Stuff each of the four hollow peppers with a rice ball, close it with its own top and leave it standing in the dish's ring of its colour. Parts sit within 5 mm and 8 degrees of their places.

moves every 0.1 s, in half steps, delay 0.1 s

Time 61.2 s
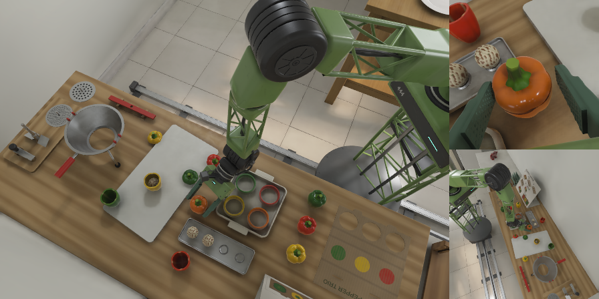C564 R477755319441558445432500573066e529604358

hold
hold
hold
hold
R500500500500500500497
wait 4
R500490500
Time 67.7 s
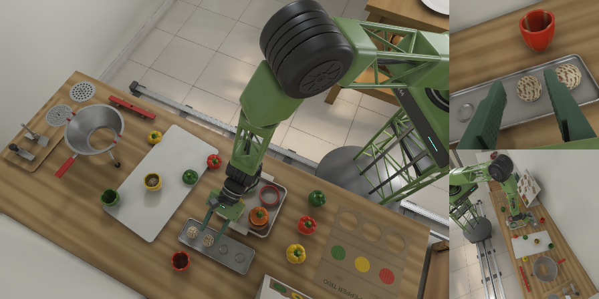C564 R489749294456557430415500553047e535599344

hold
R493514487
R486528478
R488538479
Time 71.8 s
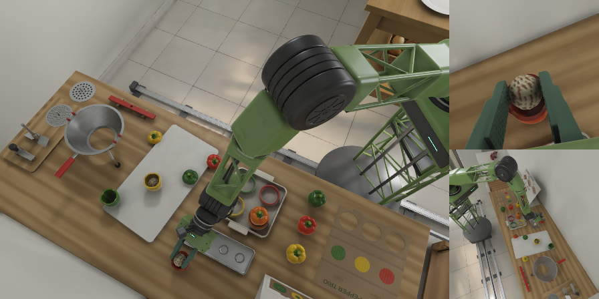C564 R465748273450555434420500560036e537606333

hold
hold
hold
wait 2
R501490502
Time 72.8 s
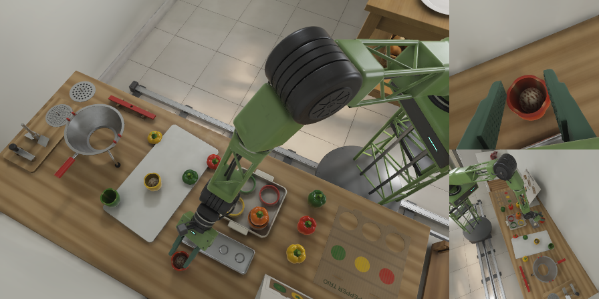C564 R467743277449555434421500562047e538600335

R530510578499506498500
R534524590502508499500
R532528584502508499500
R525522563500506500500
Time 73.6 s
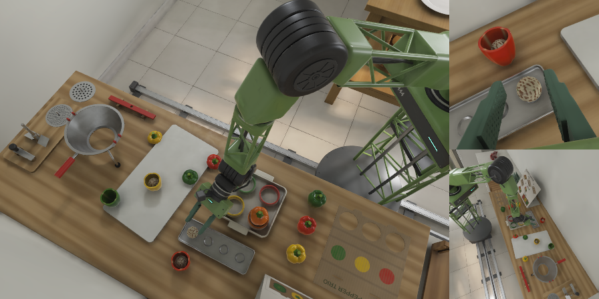C564 R476749300444556439426500567047e534600347

R499500498
R497502499
R490514489
R483526481
R484536480
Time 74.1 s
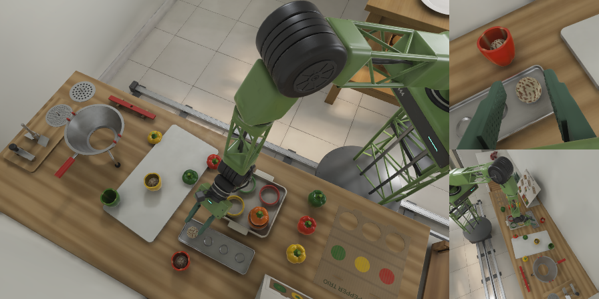C564 R475751299444556439426500567047e533603345

R490536489
R494532496
R497524499
R500512500
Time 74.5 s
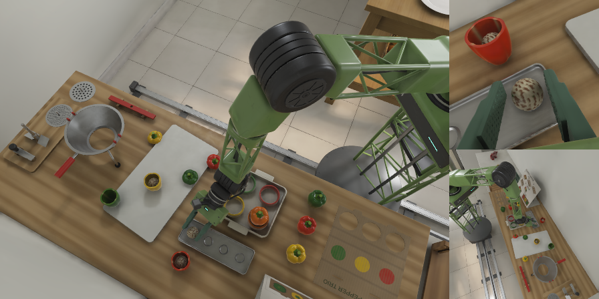C564 R472758296444556439426500567047e531610343

hold
R501502502
R501500502500500500488
hold
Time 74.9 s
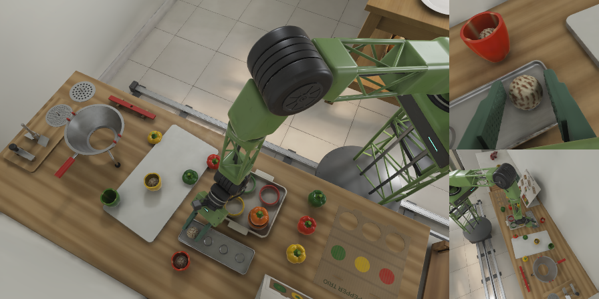C564 R473759297444556439426500567046e530610343

R500500500
hold
hold
hold
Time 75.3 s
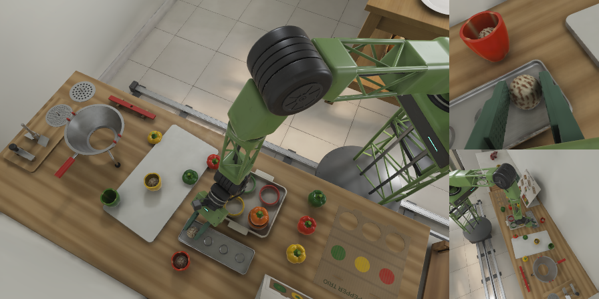C564 R472759297444556439426500567036e530611343

R500492500
R498482501
R496468501
R489456504500502500500
R471444513500506500500
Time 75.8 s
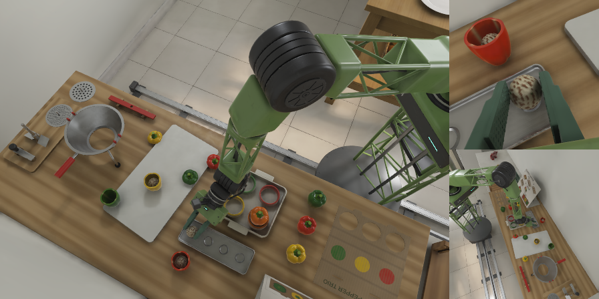C564 R472754297444556439426500567036e532605344

R446440521500508500500
R418446531498512501500
R400456540498516501500
R388468544498520501500
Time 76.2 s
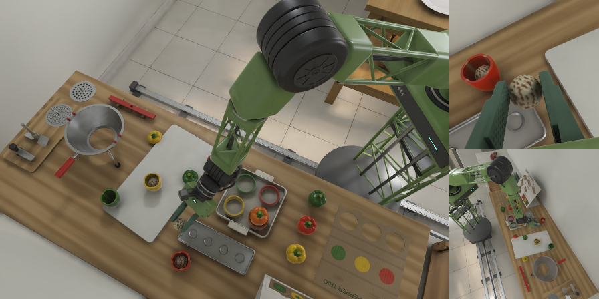C564 R458742302440556443432500573036e533598351

R386474545499520503500
R386482545499520503500
R387488547499520503500
R391496545499518503500
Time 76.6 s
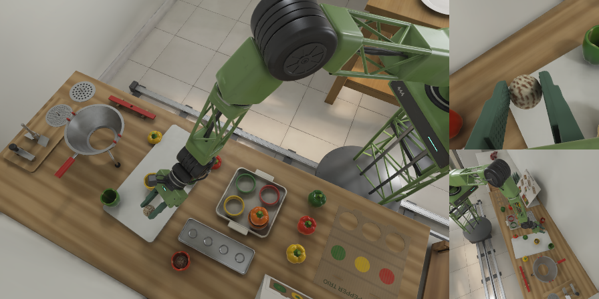C564 R433737312431554452443501582036e530602358

R400504540501518502500
R424506531501514502500
R454506519499508503500
R477502508499504503500
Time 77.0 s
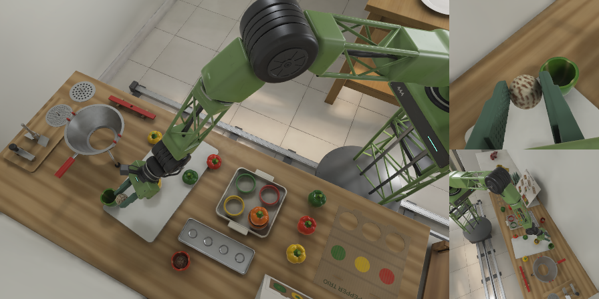C564 R414738320426554459452500588036e526610361

R492502503
hold
hold
hold
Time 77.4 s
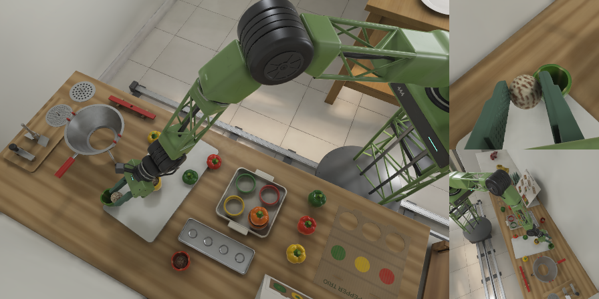C564 R412738321425553460453500588036e525610361

hold
R483502506
R467504514
R456510520
R455514518500502500500
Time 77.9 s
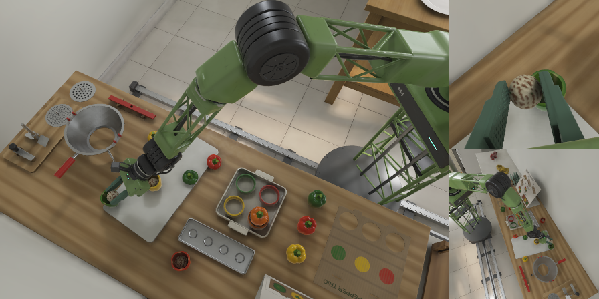C564 R406739323425553460453500588036e523614363

R468524511
R487532505
R496526501
R500518500
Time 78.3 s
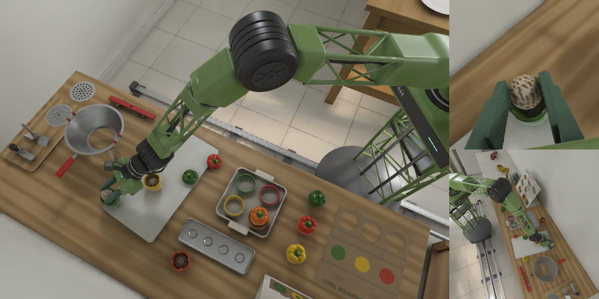C564 R402745325425553461454500589036e521621364

R502510499
R502502499500500500511
R500498500
hold
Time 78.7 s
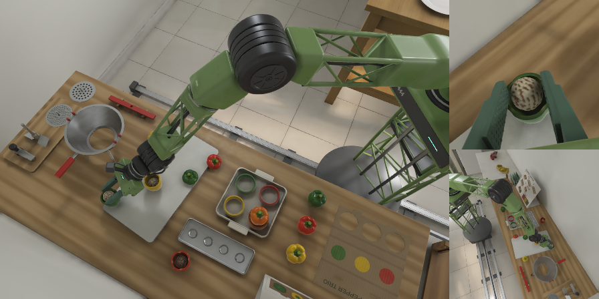C564 R402746325425553461454500589047e521622364

hold
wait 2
R501490502
R505478507
R513472523
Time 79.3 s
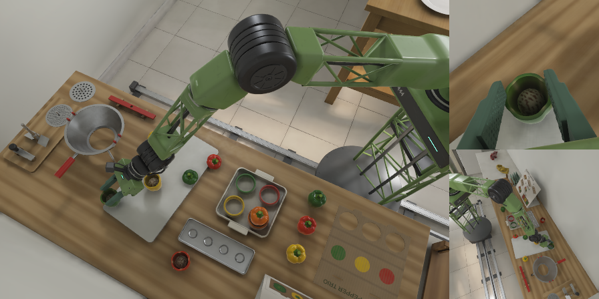C564 R402744325425553461454500589047e521620365

R522476543
R533482569502502499500
R545492590502504499500
R551504601499504498500
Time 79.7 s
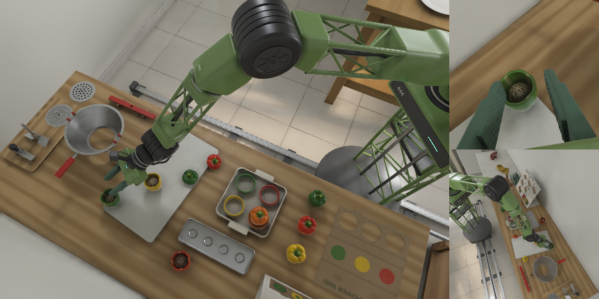C564 R408740337424553462455500589047e523611373

R553510606499504498500
R554514608501504497500
R553514606502504499500
R553518606500504500500
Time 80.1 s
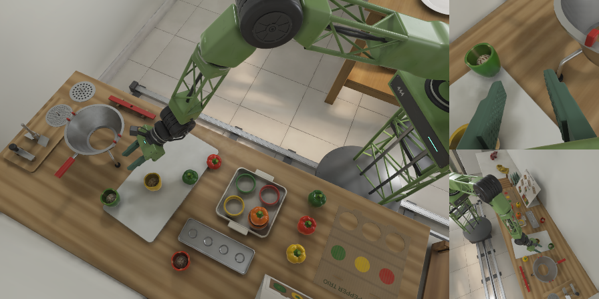C564 R420742360424554465458500591047e523606388

R552520605499504498500
R551518601501504497500
R547514591
R535512568499502498500
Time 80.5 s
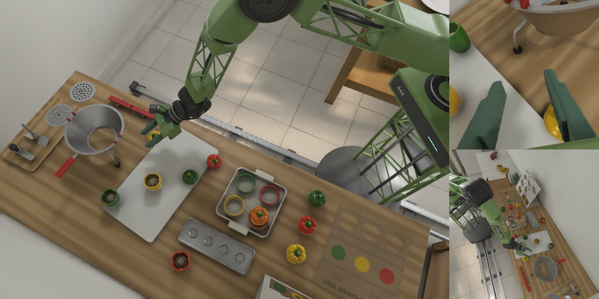C564 R431746383423555467460500592047e524604404

R520508544
R509504520
hold
hold
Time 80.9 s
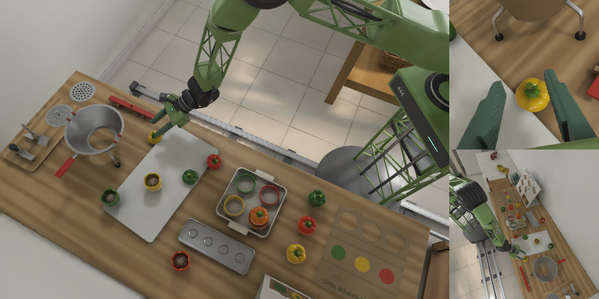C564 R436747391423555467461500592047e524604409

hold
R485512493500500500485
R470524487
R472536487
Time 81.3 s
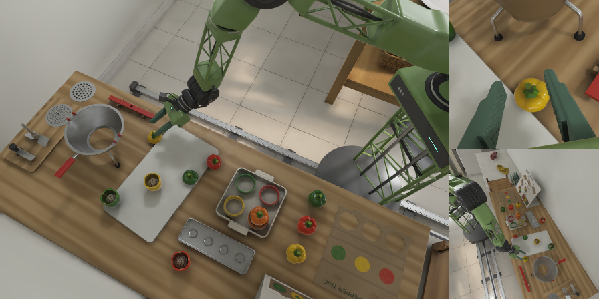C564 R433749390423555467461500592037e523607408

R482536492
R490530497
R496526499
R500514500
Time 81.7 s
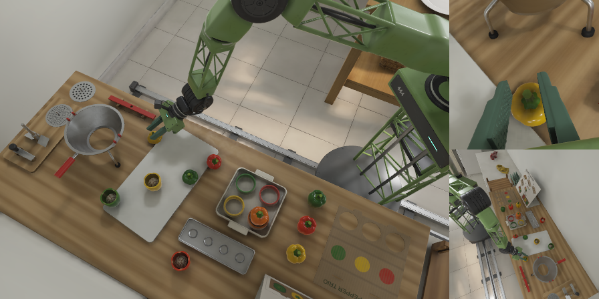C564 R430756389423555467461500592032e520614407

hold
hold
R500500500500502500480
hold
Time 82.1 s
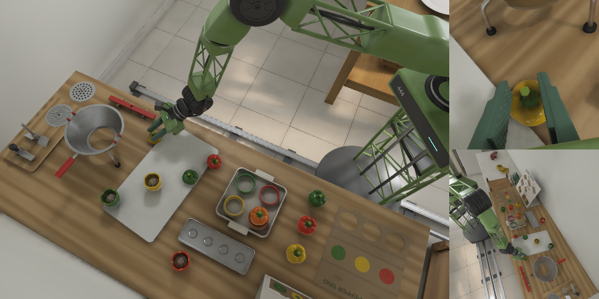C564 R430757389423555467461500592031e520614407

hold
hold
hold
hold
R500492500500500500497
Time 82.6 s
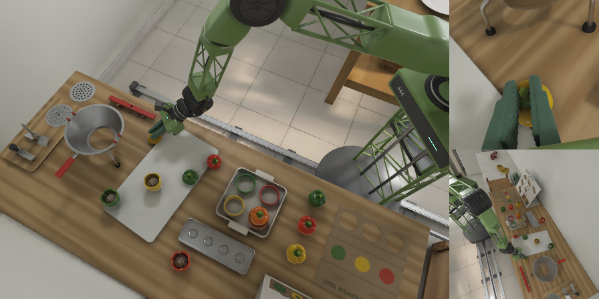C564 R430757389423555468462500592014e520614406

R500480500
R501466497
R502456493500498500500
R502442476500496500500
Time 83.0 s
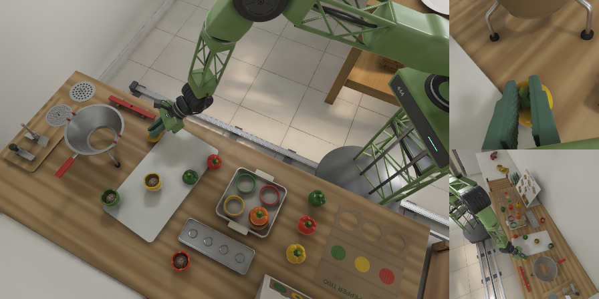C564 R430750388423555468461500592014e522608406

R505432454502492499500
R508434423502488499500
R511448400500486500500
R513470389500484500500
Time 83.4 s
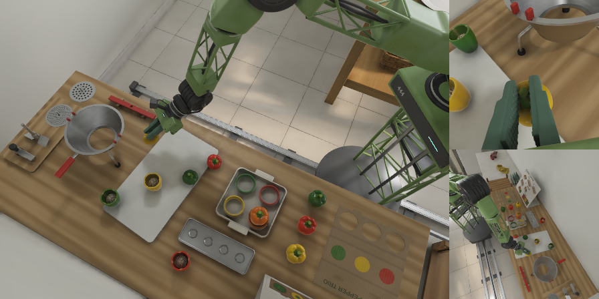C564 R432737372426555462454500589014e527597397

R511484394500484500500
R509498418500488500500
R506504447500492500500
R502504476
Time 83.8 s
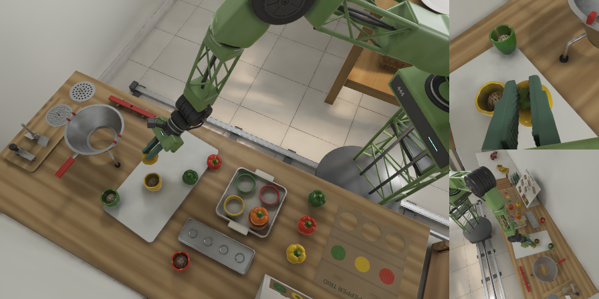C564 R434735354430556456446499584014e528596386

hold
hold
hold
R503492486
R504482471
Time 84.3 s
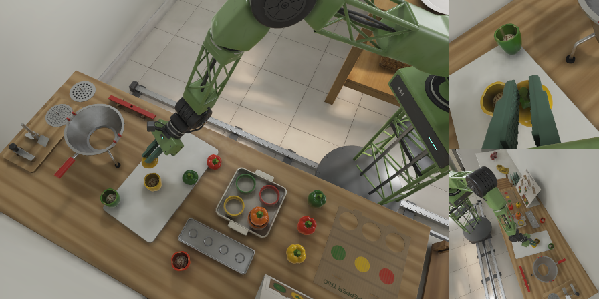C564 R434736353430556455446500584014e528596385

R505476449
R506482440498500501500
R506504447
R504524464
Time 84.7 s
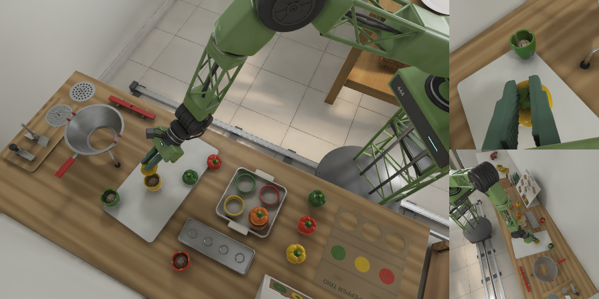C564 R435732342430555455446500584014e530594376

R502536482
R502536493
R499530498
R500522500
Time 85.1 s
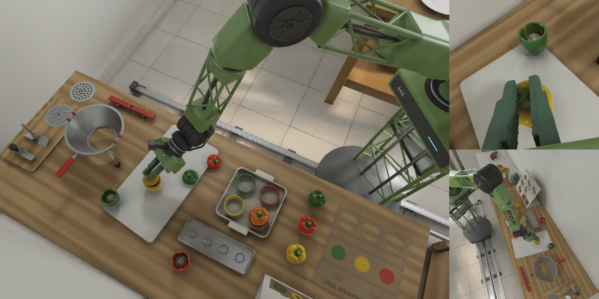C564 R435739339430555455446500584014e527600374

R500518500
R501514502
hold
R500500500500500500540
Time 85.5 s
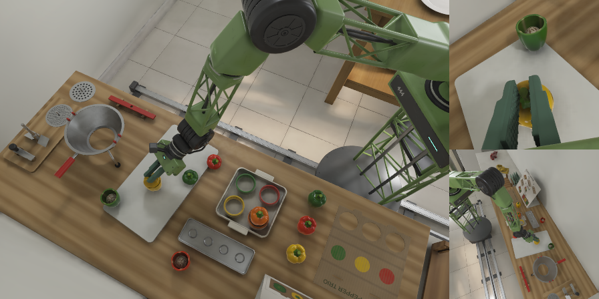C564 R435743339430555455446500584014e526602374

R500500500500500500540
R500500500500500500540
R500500500500500500540
R500500500500500500536
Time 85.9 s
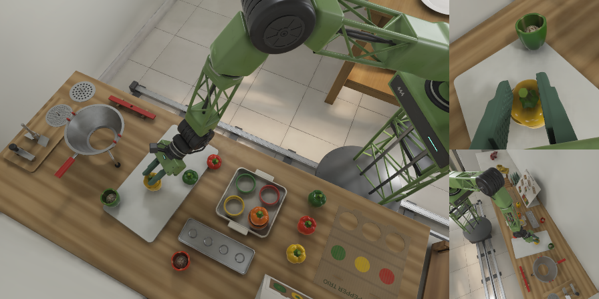C564 R435742339430555455446500584044e526602374

hold
hold
hold
hold
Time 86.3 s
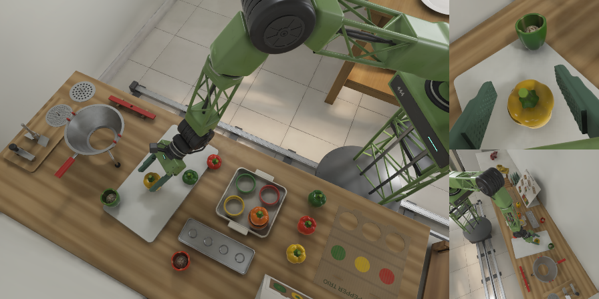C564 R435743339430555455446500584073e526602374

hold
R503516501501500497500
R505532502
R505538502501500497500
R505536502
R503530503502500499500
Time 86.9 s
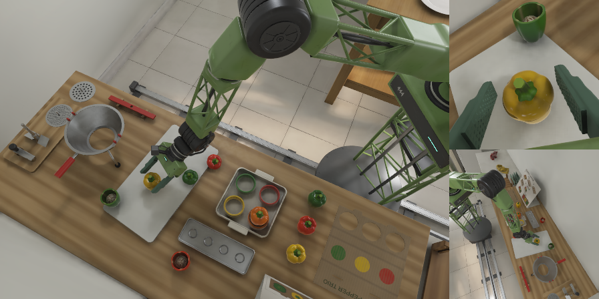C564 R436749339431557455446500584073e524607374

R501522502
R500510500
hold
hold
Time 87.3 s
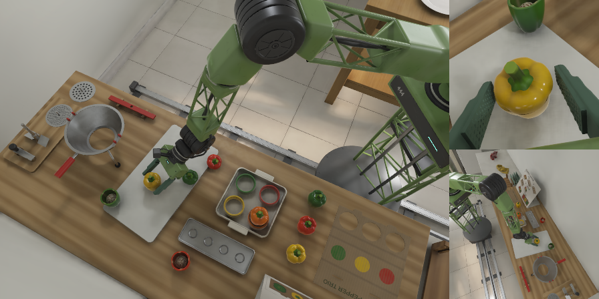C564 R437753339431557456446500584073e523610374

R500500500500500500482
hold
hold
hold
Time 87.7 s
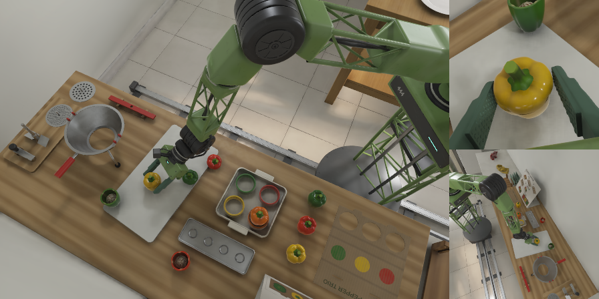C564 R436753339431557456446500584059e523610374

hold
hold
R502490499500500500496
R506478498
R517468494500496500500
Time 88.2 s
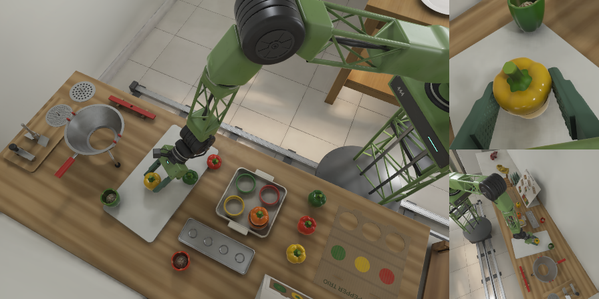C564 R437752339431557456446500584057e524608374

R534464488500492500500
R564468477500486500500
R592472467500482500500
R611478460500478500500
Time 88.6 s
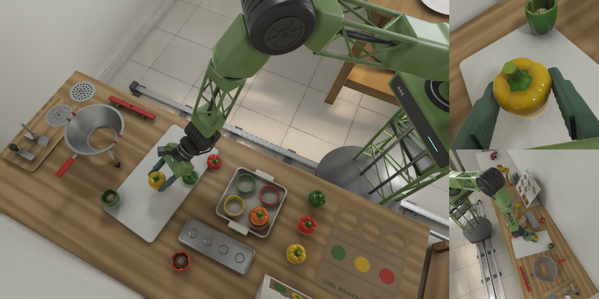C564 R447745335434557451440500580057e528598372

R621484457499474498500
R624492456499472498500
R626498455499472498500
R622502456500472500500
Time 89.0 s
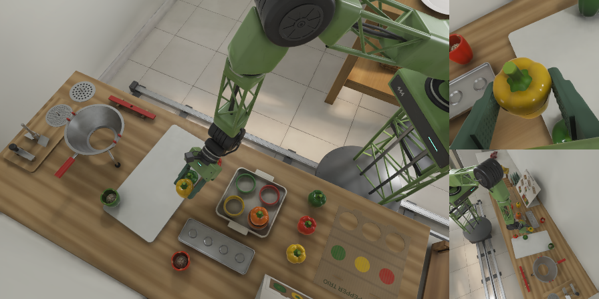C564 R474742326445557440426500567057e532592368

R613506460500476500500
R585510470499482498500
R557510480499486498500
R526506491
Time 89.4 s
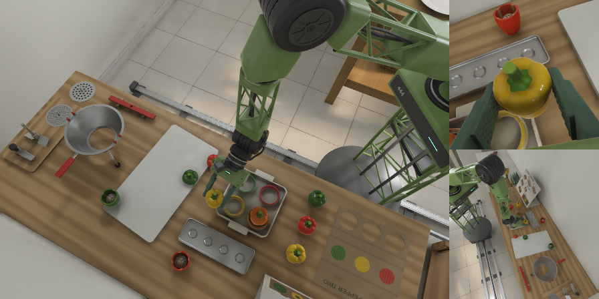C564 R495743318455557432417500555057e533591364

R508502497
R502500499
hold
hold
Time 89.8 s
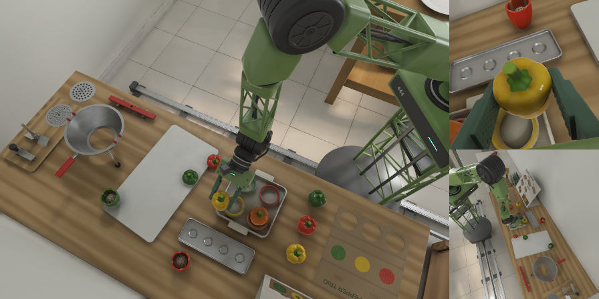C564 R497743318456557431416500554057e533592364

hold
R513490502
R529482503
R544482503
R548494504
R535520502
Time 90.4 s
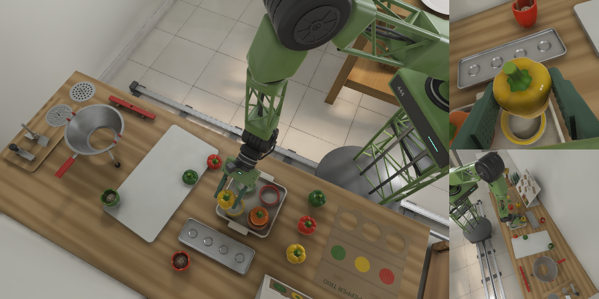C564 R504740318456557431416500554057e535588363

R520544501
R508550499
R504540501
R502530499
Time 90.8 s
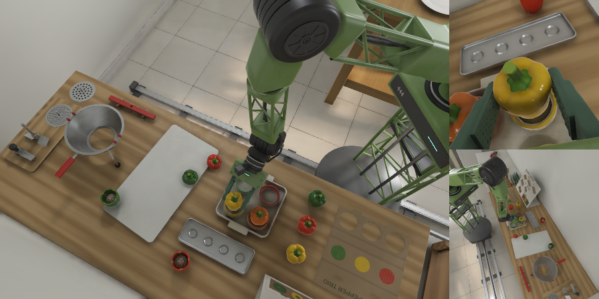C564 R508749319456557431416500554057e531598361

R500524500
R500518500
R500512500
R500508500
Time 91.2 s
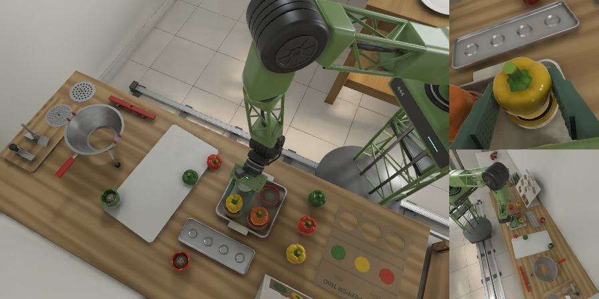C564 R508754319456557431416500554057e529602361

R500502500500500500513
hold
hold
hold
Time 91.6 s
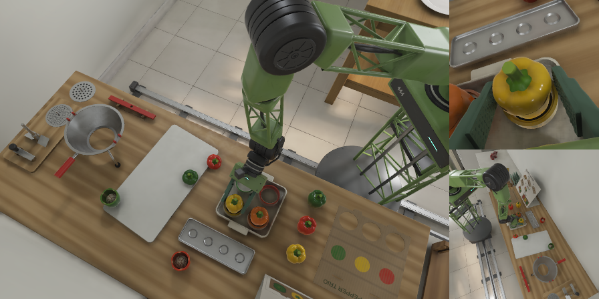C564 R508754319456557431416500554070e529603361

hold
hold
R501490502
R501478504
R505460507
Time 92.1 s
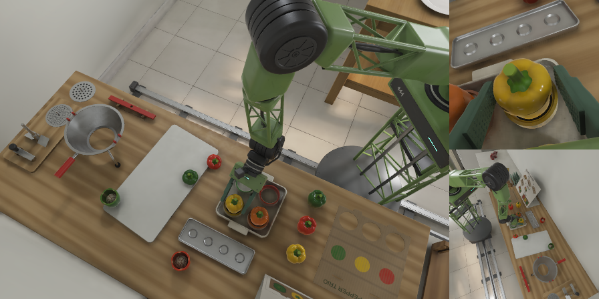C564 R508752319456557431416500554070e530600361

R504444511
R500418519
R497402527498500501476
R482412534
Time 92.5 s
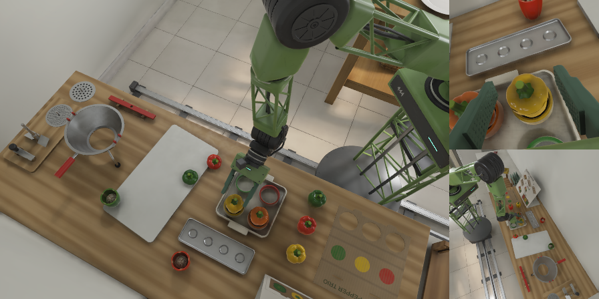C564 R508735323456557431416500554070e537583367

R463438539500502500500
R440482545500504500500
R421520552499506503500
R409552556498506501500
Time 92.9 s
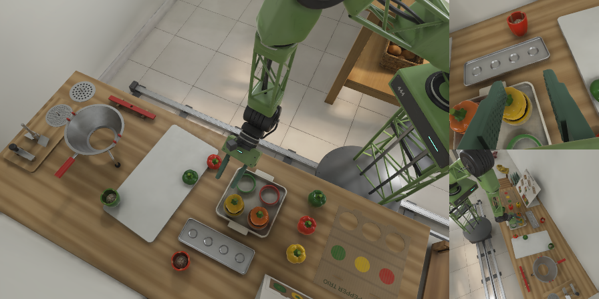C564 R496730333454556432417500556046e538579378

R409562556498506501500
R412558557499506503500
R418552557499506503500
R438536546
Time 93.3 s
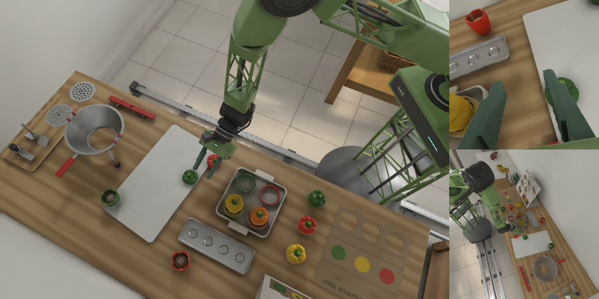C564 R477742345451555433419500559046e529593389

R458520532500504500500
R480506516
hold
R500500500
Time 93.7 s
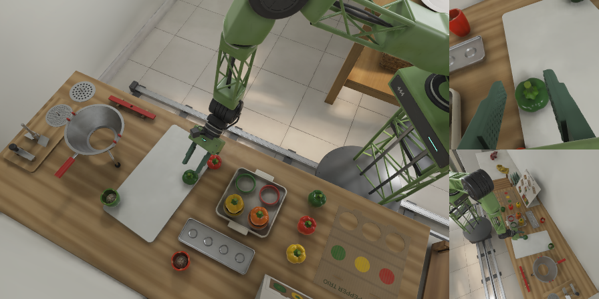C564 R472745350450555433420500560046e527597392

hold
R497502499500500500486
R489512487
R482524474
R482534474
